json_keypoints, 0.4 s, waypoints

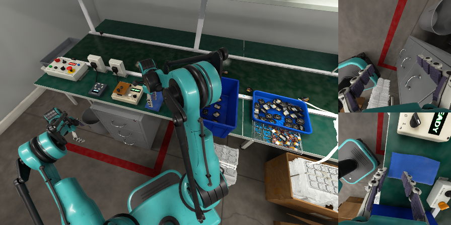R 562 -207 823, 0 0 -100, 68 -73 0, 45. L 707 280 596, -3 -14 -99, 98 -18 0, 116. Camera 38 -33 1524, 48 -27 -84, -48 -88 0
{"right": {"points": [562.3, -206.9, 943.1, 540.0, -183.2, 823.2, 584.0, -230.5, 823.0]}, "left": {"points": [710.1, 297.0, 714.8, 773.6, 268.1, 595.8, 639.9, 292.8, 596.1]}}

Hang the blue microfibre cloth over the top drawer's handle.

{"right": {"points": [561.1, -194.1, 895.6, 539.9, -171.5, 775.7, 581.8, -216.6, 775.6]}, "left": {"points": [710.2, 296.9, 714.7, 773.7, 267.9, 595.8, 640.0, 292.6, 596.0]}}
